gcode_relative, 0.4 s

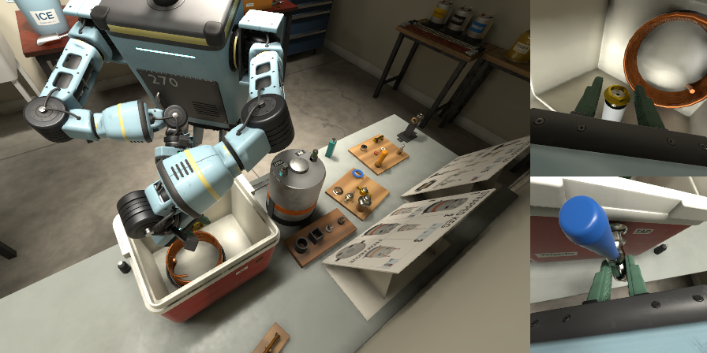R 387 80 915, 74 21 -64, 60 -63 49, 20. L 500 187 924, -42 26 -87, 64 -60 -48, 45. Base. Camera 807 392 1542, -64 -8 -76, -19 98 6

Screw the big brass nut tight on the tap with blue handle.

T1 G91 G1 X0.8 Y-0.7 Z-0.2 A8.1 B8.0 C1.3 S0.0
T2 G91 G1 X-1.4 Y1.3 Z-0.6 A-7.9 B-8.0 C-0.1 S22.7
